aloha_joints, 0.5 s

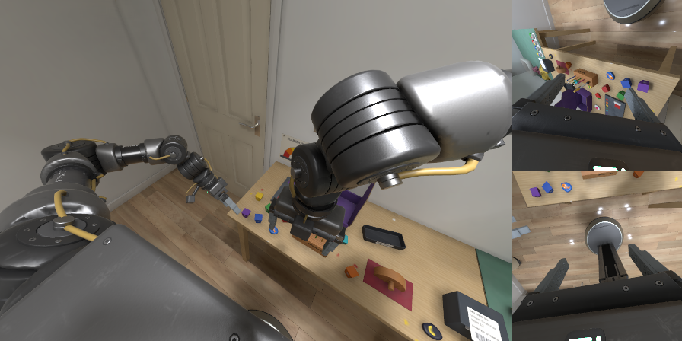R joints 121 -6 -91 122 -69 23 -138, 315 34 461, 0 0 -100, 0 -100 0, 110. L joints 52 70 -67 117 -56 12 -68, 404 293 273, 3 -64 -77, 36 72 -59, 110. Torso joints 909. Base. Camera 122 39 828, 63 33 -70, 47 -88 0
[0.914, 1.228, -1.163, 2.043, -0.975, 0.213, -1.193, 1.00, 2.113, -0.107, -1.596, 2.125, -1.199, 0.407, -2.410, 1.00, 0.909, 0.000, 0.000, 0.000]

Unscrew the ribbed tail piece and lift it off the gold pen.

[1.140, 1.089, -1.402, 2.054, -0.951, 0.192, -1.719, 1.00, 2.113, -0.106, -1.595, 2.125, -1.198, 0.408, -2.410, 1.00, 0.909, 0.000, 0.000, 0.000]
